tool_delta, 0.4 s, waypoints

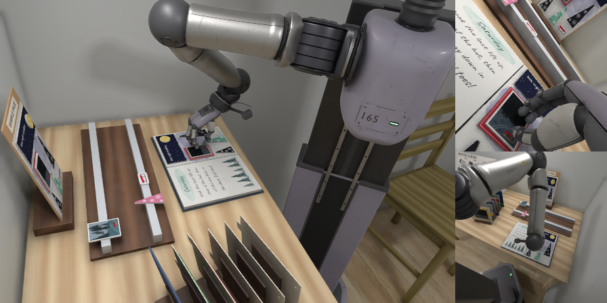R -14 586 791, 0 100 0, -92 0 -40, 13, tips 12 27 104, 20 52 106, 5 52 106, -8 34 56. Base. Camera 623, 7 61 79, 99 -11 0

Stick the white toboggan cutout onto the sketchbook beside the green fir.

R500500499500500500513t500485502i498518502m499488487r500500500 B500500500
